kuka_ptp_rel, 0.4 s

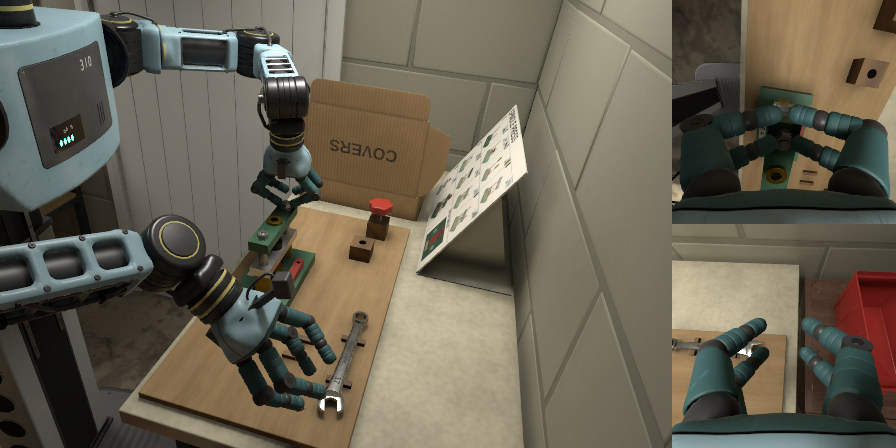R joints 91 74 -110 128 -153 59 -6, 529 -288 992, 76 -9 -65, -12 -99 0, 35, tips 19 -25 131, 19 26 131, -19 26 131, -19 -25 131. L joints 86 35 -88 108 -97 99 71, 429 121 991, 1 17 -99, 100 -3 0, 5, tips 19 11 106, 19 -9 105, -19 -14 109, -19 15 108. Torso joints 740. Base. Camera 563 -669 1443, -4 85 -52, 99 9 7

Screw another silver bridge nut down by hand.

R: PTP_REL {A1 -0.10, A2 -0.01, A3 -0.06, A4 -0.01, A5 -0.18, A6 -0.04, A7 0.12}
R: GRIP(35.2)
L: PTP_REL {A1 1.73, A2 2.64, A3 -2.11, A4 3.46, A5 -3.54, A6 -8.48, A7 -47.91}
L: SET_index({index_x 0.0, index_y -0.8, index_z 1.0})
SET_torso({t1 0.8})
